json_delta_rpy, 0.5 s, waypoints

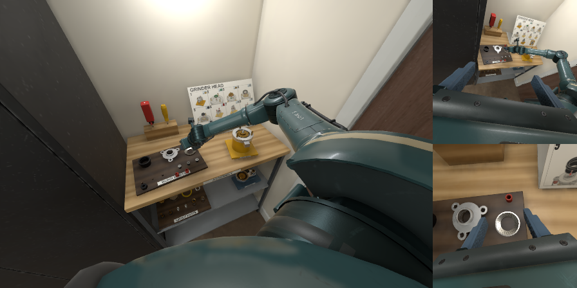R 621 -286 66, 65 -4 -76, -6 -100 1, 70. L 295 183 587, 54 -59 -60, -60 -77 21, 110. Base. Head -38 42. Camera 95 -52 573, 58 -46 -67, -62 -78 0

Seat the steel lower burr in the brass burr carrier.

{"right": {"position": {"x": 0.7, "y": 0.8, "z": -34.7}, "rotation": {"roll": 0.1, "pitch": -0.1, "yaw": 0.1}}, "left": {"position": {"x": -0.3, "y": -0.3, "z": 0.0}}}
